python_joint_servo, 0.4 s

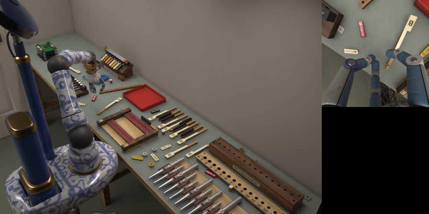R joints -87 37 -45 89 33 54 118, 360 467 123, 11 19 -98, 12 -98 -17, 18, tips 0 -8 147, 29 17 147, -7 5 147. Torso joints 518. Base. Camera -314 -1132 1153, 48 67 -57, 80 -60 -2
arm.servo_j([-1.522, 0.642, -0.777, 1.552, 0.582, 0.945, 2.055])
arm.gripper.move(0.018)
arm.move_thumb(0.000, -0.008, 0.147)
arm.move_index(0.029, 0.017, 0.147)
arm.move_middle(-0.007, 0.005, 0.147)
torso.move(0.518)
base.move(0.000, 0.000, 0.000)

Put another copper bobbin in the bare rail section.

arm.servo_j([-1.535, 0.458, -0.860, 1.858, 0.511, 0.821, 2.002])
arm.gripper.move(0.017)
arm.move_middle(-0.007, 0.004, 0.147)
